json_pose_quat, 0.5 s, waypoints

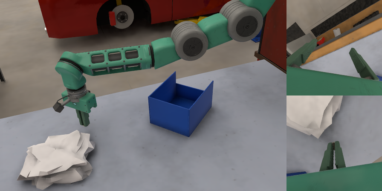R 339 -753 29, 0 -1 -100, -6 -100 1, 7. L 476 -23 140, 0 0 -100, 0 -100 0, 104. Base. Camera 935 -169 686, -72 -40 -56, -44 89 -7
{"right": {"position": [0.339, -0.753, 0.029], "rotation": [0.003, 1.000, -0.028, 0.001], "gripper": 0.007}, "left": {"position": [0.476, -0.023, 0.140], "rotation": [0.000, 1.000, 0.000, 0.000], "gripper": 0.104}, "base": [0.000, 0.000, 0.000]}

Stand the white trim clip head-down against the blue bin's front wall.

{"right": {"position": [0.221, -0.627, 0.125], "rotation": [0.000, 0.999, -0.045, 0.000], "gripper": 0.000}}
